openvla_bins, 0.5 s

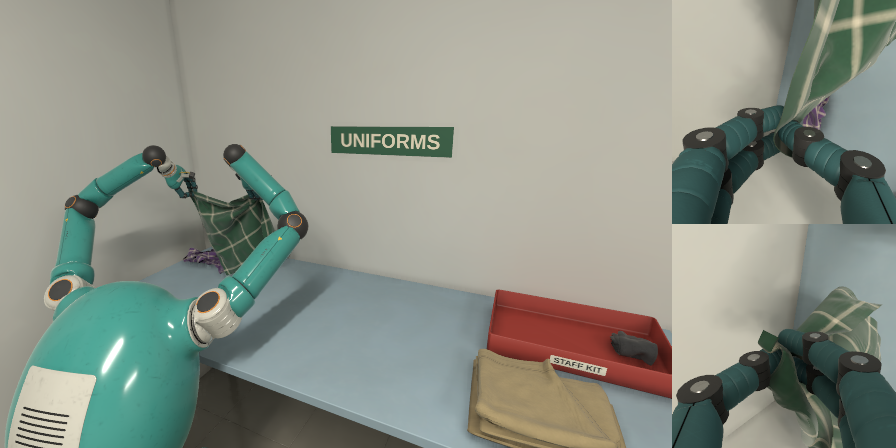R -277 -112 1374, 18 45 87, -16 89 -43, 0, tips 0 -7 146, 12 4 148, -12 6 147. L -563 -122 1439, 19 45 87, -15 89 -42, 0, tips 0 4 146, 12 -5 147, -12 -5 148. Base. Camera 735, -3 -95 -32

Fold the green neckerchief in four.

128 128 128 128 128 128 1 128 128 128 128 128 128 128 128 128 128 128 128 128 128 128 0 128 128 128 128 128 128 128 128 128 124 105 124
